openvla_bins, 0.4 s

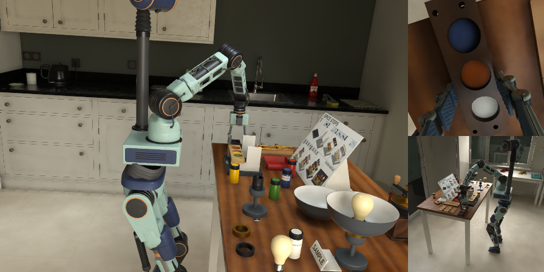R 176 51 1942, -6 96 29, 100 6 1, 57. Base. Camera 624, 6 -96 -29

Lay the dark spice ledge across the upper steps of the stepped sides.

134 82 99 128 128 128 87 128 128 128
